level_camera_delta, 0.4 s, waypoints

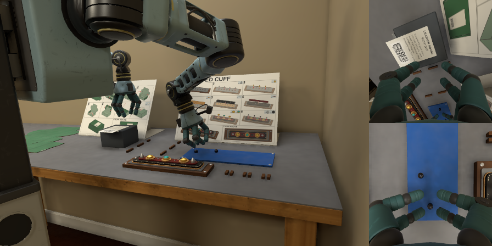R 44 263 843, 32 94 -14, -40 0 -92, 19, tips 19 -18 109, 19 18 109, -19 18 109, -19 -17 110. L -251 153 1034, 0 100 0, 69 0 73, 40, tips 19 28 131, 19 -28 131, -19 -28 131, -19 28 131. Base. Camera 293, -1 20 98, 100 6 0

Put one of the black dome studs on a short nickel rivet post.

R502518500500500500501t500501500i500500500m500500500r500500500 L500500500500500500501t500500500i500500500m500500500r500500500 B500500500
